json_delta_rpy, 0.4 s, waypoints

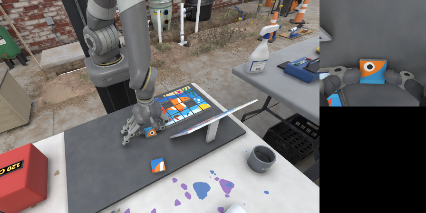R 391 40 24, -1 -4 -100, -17 -99 4, 39, tips 0 -33 158, 30 119 161, 0 30 161, -30 118 163. Base. Camera 827 -81 590, -67 28 -69, 45 89 -8

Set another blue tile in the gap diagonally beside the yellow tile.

{"arm": {"position": {"x": -0.8, "y": 0.4, "z": 14.1}, "rotation": {"roll": -0.1, "pitch": -0.2, "yaw": 1.0}, "grip": 0.16, "thumb": {"thumb_x": 0.0, "thumb_y": 2.8, "thumb_z": -0.5}, "index": {"index_x": 0.0, "index_y": -4.0, "index_z": 3.3}, "middle": {"middle_x": 0.0, "middle_y": -3.3, "middle_z": -1.2}, "ring": {"ring_x": 0.0, "ring_y": 2.3, "ring_z": -1.6}}}
